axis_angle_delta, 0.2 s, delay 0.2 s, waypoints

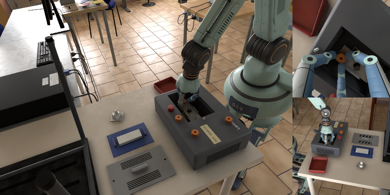R 308 -150 82, -5 -20 -98, 23 95 -21, 26, tips 0 -22 147, 17 11 146, -18 11 146. Base. Camera 825 254 664, -46 -60 -65, -74 67 -9

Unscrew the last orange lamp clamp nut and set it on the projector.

position: 0.1 -0.1 -0.4; rotation: 0.00 0.00 -1.00 53.5; gripper: 2.8; thumb: 0.0 0.2 0.0; index: 0.1 0.0 0.0; middle: 0.0 0.0 0.0
base: 0.0 0.0 0.0
